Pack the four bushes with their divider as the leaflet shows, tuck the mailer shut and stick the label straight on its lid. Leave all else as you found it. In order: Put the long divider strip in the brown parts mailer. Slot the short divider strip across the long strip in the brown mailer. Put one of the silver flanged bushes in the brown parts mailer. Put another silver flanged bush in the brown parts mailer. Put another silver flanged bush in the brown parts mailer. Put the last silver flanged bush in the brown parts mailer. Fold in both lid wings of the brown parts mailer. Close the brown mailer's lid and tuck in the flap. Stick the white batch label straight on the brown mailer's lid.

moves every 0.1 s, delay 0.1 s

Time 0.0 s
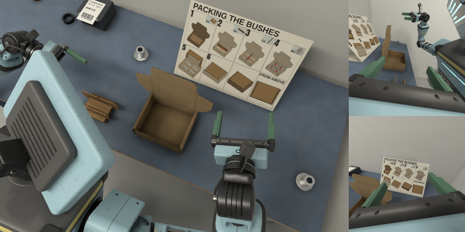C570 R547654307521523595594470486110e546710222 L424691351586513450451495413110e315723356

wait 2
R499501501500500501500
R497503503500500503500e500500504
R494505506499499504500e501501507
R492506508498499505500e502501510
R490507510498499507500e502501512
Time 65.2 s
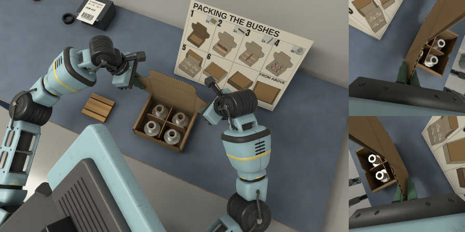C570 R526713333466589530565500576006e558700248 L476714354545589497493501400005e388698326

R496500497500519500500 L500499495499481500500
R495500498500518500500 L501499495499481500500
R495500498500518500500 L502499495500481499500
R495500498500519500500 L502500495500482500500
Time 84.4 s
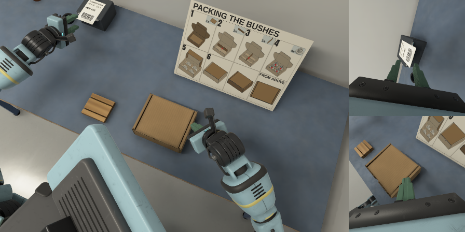C570 R519713318465577554584500554000e572703226 L406717427532547582482588456034e343694318

L507519514509502496500
L508520517508502496500
L508514518507501496500
L509508518
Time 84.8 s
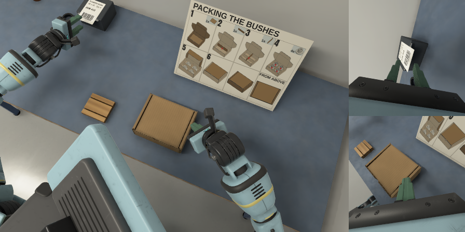C570 R518713318465577554584500554000e572703226 L408724433537537586486593466034e348701321

L508504518
L505500511
L501500504
hold
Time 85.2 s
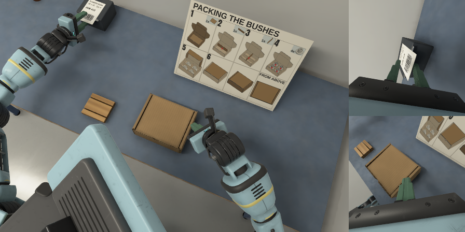C570 R519713318465577554584500554000e572703226 L411725439537534586487594468034e354701323

L500500500500500500466
hold
L500500500
hold
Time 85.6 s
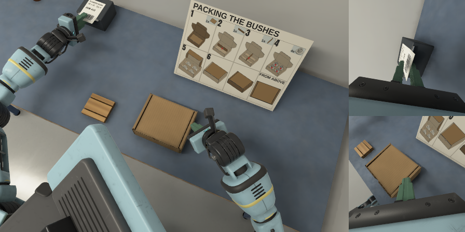C570 R519713318465577554584500554000e572703226 L411725439537534586487594468002e354701323

hold
hold
hold
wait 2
L499499499
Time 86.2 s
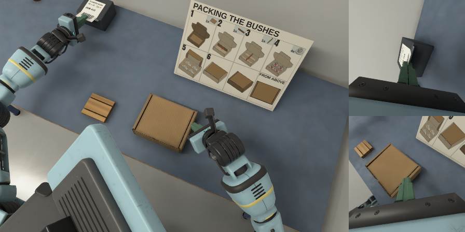C570 R519713318465577554584500554000e572703226 L411725439537534586486594469000e354701323

hold
hold
L499488499
L498476498
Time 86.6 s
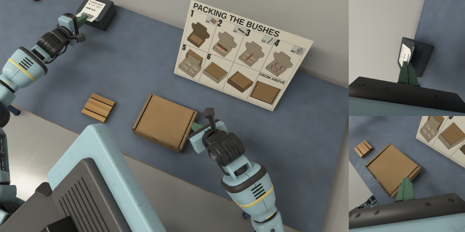C570 R519713318465577554584500554000e572703226 L411725439537534586486594469000e354700323

L497466495
L498465493500501500500e493482496
L504469487500504500500e491483495
L512475478500507500500
